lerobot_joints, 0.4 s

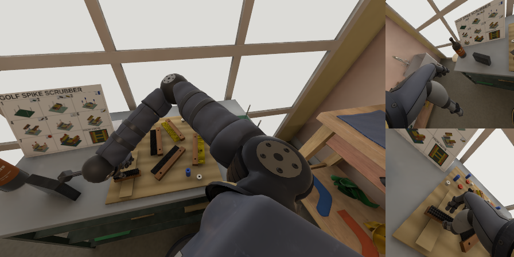R joints 93 23 -114 111 55 -91 131, 499 -100 84, 0 0 -100, 81 -59 0, 27, tips 15 25 125, 24 68 126, 7 68 125, -10 41 66, -22 39 59. L joints 4 118 37 118 111 -79 42, 401 303 462, 0 0 -100, -100 0 0, 96, tips 15 12 123, 21 -106 124, 4 -106 125, -13 -107 122, -28 -104 102. Torso joints 775. Base. Head -52 44. Camera 100 -65 602, 44 -57 -70, -79 -61 0
{"right_j1.pos": 93.4, "right_j2.pos": 22.9, "right_j3.pos": -113.8, "right_j4.pos": 111.4, "right_j5.pos": 55.2, "right_j6.pos": -91.1, "right_j7.pos": 130.5, "right_grip.pos": 29, "right_thumb_x.pos": 14.7, "right_thumb_y.pos": 25.3, "right_thumb_z.pos": 124.8, "right_index_x.pos": 23.9, "right_index_y.pos": 67.9, "right_index_z.pos": 125.5, "right_middle_x.pos": 6.8, "right_middle_y.pos": 67.6, "right_middle_z.pos": 125.1, "right_ring_x.pos": -9.7, "right_ring_y.pos": 40.6, "right_ring_z.pos": 66.3, "right_little_x.pos": -21.6, "right_little_y.pos": 39.4, "right_little_z.pos": 59.4, "left_j1.pos": 3.8, "left_j2.pos": 118.0, "left_j3.pos": 36.6, "left_j4.pos": 118.1, "left_j5.pos": 110.6, "left_j6.pos": -79.4, "left_j7.pos": 42.4, "left_grip.pos": 100, "left_thumb_x.pos": 15.0, "left_thumb_y.pos": 12.0, "left_thumb_z.pos": 123.1, "left_index_x.pos": 21.1, "left_index_y.pos": -105.6, "left_index_z.pos": 124.2, "left_middle_x.pos": 4.0, "left_middle_y.pos": -106.2, "left_middle_z.pos": 125.3, "left_ring_x.pos": -12.6, "left_ring_y.pos": -106.9, "left_ring_z.pos": 121.5, "left_little_x.pos": -28.2, "left_little_y.pos": -104.4, "left_little_z.pos": 102.2, "t1.pos": 774.9, "forward.pos": 0.0, "left.pos": 0.0, "turn_left.pos": 0.0, "pan.pos": -52.3, "tilt.pos": 44.4}

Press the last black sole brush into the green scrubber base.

{"right_j1.pos": 91.5, "right_j2.pos": 22.8, "right_j3.pos": -114.9, "right_j4.pos": 110.4, "right_j5.pos": 52.9, "right_j6.pos": -90.0, "right_j7.pos": 131.0, "right_grip.pos": 29, "right_thumb_x.pos": 14.8, "right_thumb_y.pos": 26.1, "right_thumb_z.pos": 124.8, "right_index_x.pos": 23.9, "right_index_y.pos": 67.9, "right_index_z.pos": 125.5, "right_middle_x.pos": 6.8, "right_middle_y.pos": 67.6, "right_middle_z.pos": 125.0, "right_ring_x.pos": -9.7, "right_ring_y.pos": 40.6, "right_ring_z.pos": 66.4, "right_little_x.pos": -21.1, "right_little_y.pos": 39.1, "right_little_z.pos": 59.3, "left_j1.pos": 3.7, "left_j2.pos": 118.1, "left_j3.pos": 36.6, "left_j4.pos": 118.1, "left_j5.pos": 110.7, "left_j6.pos": -79.3, "left_j7.pos": 42.5, "left_grip.pos": 100, "left_thumb_x.pos": 15.0, "left_thumb_y.pos": 11.9, "left_thumb_z.pos": 123.1, "left_index_x.pos": 21.1, "left_index_y.pos": -105.6, "left_index_z.pos": 124.2, "left_middle_x.pos": 4.0, "left_middle_y.pos": -106.2, "left_middle_z.pos": 125.3, "left_ring_x.pos": -12.6, "left_ring_y.pos": -106.9, "left_ring_z.pos": 121.5, "left_little_x.pos": -28.2, "left_little_y.pos": -104.3, "left_little_z.pos": 102.2, "t1.pos": 774.9, "forward.pos": 0.1, "left.pos": 0.0, "turn_left.pos": 0.0, "pan.pos": -52.3, "tilt.pos": 44.4}
